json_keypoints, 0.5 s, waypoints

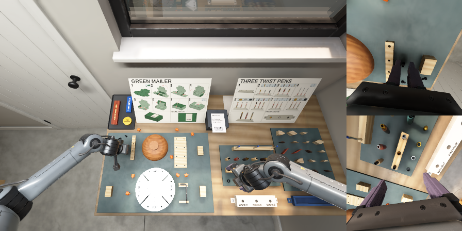R 220 -299 990, 0 0 -100, -86 -51 0, 94. L 359 272 910, 9 -1 -100, 5 100 0, 21. Base. Head 0 69. Camera 216 0 1813, 36 0 -93, 0 -100 0
{"right": {"points": [219.9, -299.5, 1109.9, 268.8, -270.1, 989.9, 170.9, -328.5, 989.9]}, "left": {"points": [349.1, 273.4, 1029.4, 360.4, 292.9, 909.8, 358.4, 252.0, 909.9]}, "base": [0.0, 0.0, 0.000], "head": [0.001, 1.200]}

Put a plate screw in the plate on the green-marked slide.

{"right": {"points": [219.0, -299.3, 1109.9, 267.9, -269.9, 989.9, 170.0, -328.4, 989.9]}, "left": {"points": [349.9, 272.0, 1000.6, 360.9, 292.5, 881.1, 359.3, 251.6, 881.0]}}
